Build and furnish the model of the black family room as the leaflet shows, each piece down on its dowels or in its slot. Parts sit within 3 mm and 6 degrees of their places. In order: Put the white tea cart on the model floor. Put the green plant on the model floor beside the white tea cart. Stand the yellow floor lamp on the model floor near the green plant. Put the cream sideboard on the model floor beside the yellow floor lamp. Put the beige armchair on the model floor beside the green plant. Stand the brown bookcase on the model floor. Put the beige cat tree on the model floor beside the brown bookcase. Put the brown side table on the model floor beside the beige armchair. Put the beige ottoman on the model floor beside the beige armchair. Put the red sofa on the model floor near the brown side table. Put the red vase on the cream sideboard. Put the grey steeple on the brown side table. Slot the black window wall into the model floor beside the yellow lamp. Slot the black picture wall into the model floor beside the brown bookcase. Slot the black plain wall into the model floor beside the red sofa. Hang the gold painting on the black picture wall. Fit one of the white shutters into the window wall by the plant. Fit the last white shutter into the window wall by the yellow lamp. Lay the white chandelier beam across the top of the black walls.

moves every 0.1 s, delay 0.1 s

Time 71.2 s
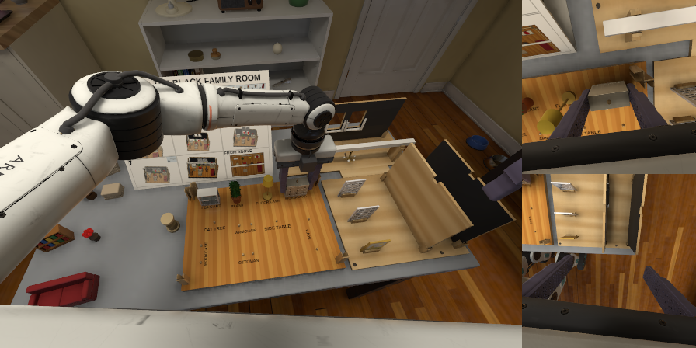C554 R605573293500600500600500502128e638523228 L525631332500600499599500514070e458544302 E502554

L500487500
L500475500
L500469500
L500468500
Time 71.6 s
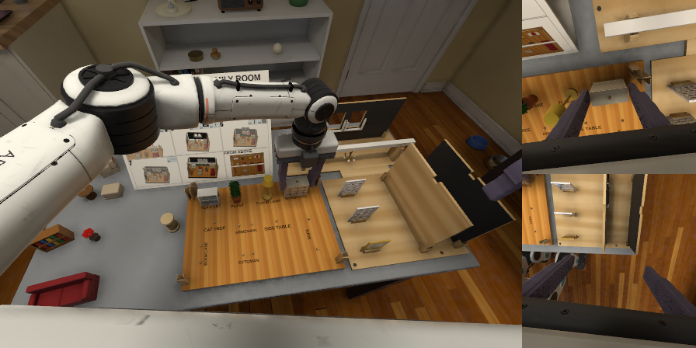C554 R605573293500600500600500502128e638523228 L525624332500600499599500514070e457540303 E502554

L499468500e497479502
L495469500
L487472500500502501500
L479475500500504501500
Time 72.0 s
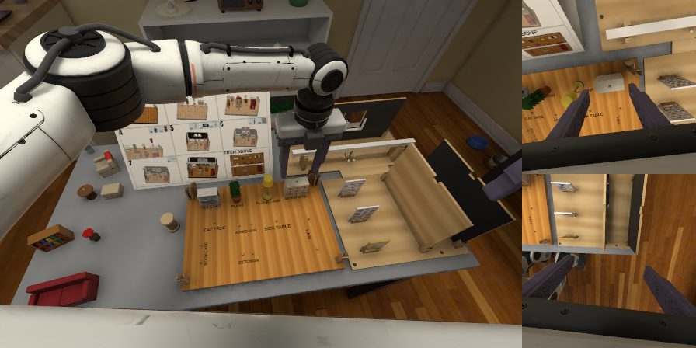C554 R605573293500600500600500502128e638523228 L523610332500600500599500514070e453531304 E502554

L468482499500506500500
L458489499500507500500
L449496499499508500500e451493499
L444499498499510500500
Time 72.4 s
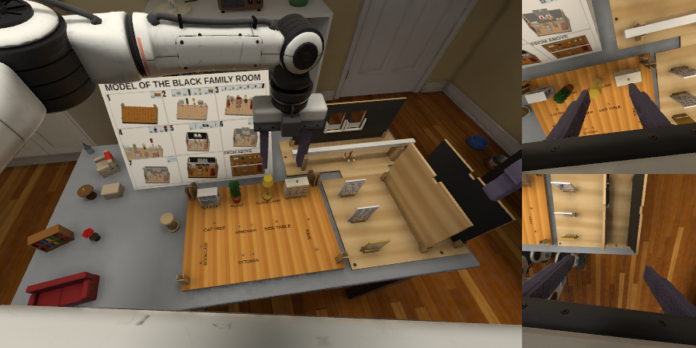C554 R605573293500600500600500502128e638523228 L510603331500600500600500506070e440528304 E502554

L441500498499511500500
L440500498500512501500
L440501498500513501500e450498483
L440501498499513501500e451499479
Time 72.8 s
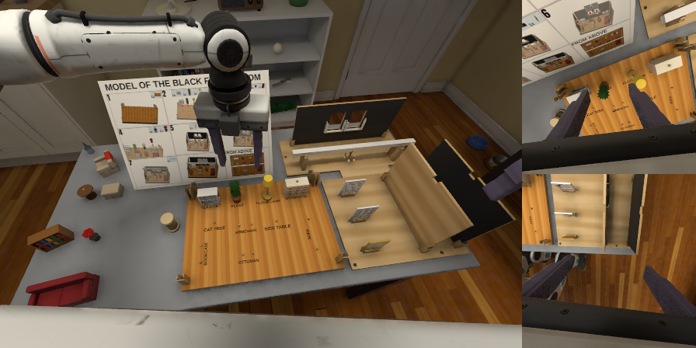C554 R605573293500600500600500502128e638523228 L485603330500600500599500489070e416527300 E502554

L440500499499513501500e454500476
L440500499499513501500e458501474
L440500498500514501500e460502471
L440501498500514501500e463503469
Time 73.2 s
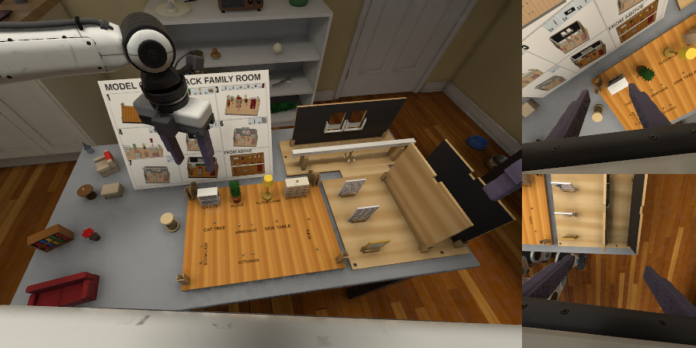C554 R605572293500600500600500503128e638523228 L458603329500600500595500469070e395527289 E502554

L440501499500514500500e467503468
L441501501499514500500e472503469
L441503505500513501500
L441506509500513501500
